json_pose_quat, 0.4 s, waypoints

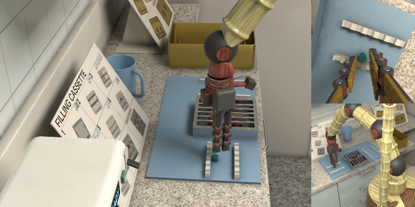R 651 -41 71, -1 0 -100, -12 99 0, 23. Camera 934 1060 884, -9 -85 -52, -99 13 -4
{"arm": {"position": [0.651, -0.041, 0.071], "rotation": [0.003, 0.059, -0.998, 0.002], "gripper": 0.023}}

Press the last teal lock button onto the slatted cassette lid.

{"arm": {"position": [0.651, -0.042, 0.067], "rotation": [0.001, 0.058, -0.998, -0.001]}}
